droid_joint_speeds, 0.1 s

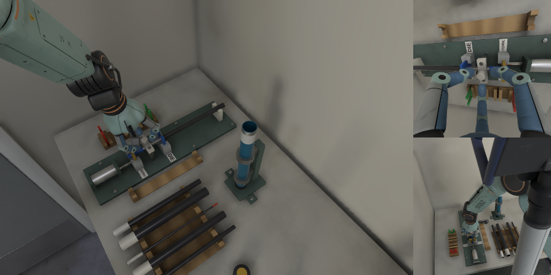R joints -47 35 109 -35 25 -77, 352 352 84, 20 1 -98, -88 44 -18, 34, tips 0 -25 147, 21 13 147, -22 12 147. Torso joints 260. Camera 332 -126 694, 23 54 -81, 90 -43 -3

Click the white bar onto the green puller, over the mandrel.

[-0.07, -0.38, 0.19, 0.19, 0.19, -0.15, 0.76, 0.000, 0.000, 0.000, 0.000, 0.000, 0.000, 0.000, 0.000, 0.000, 0.000]
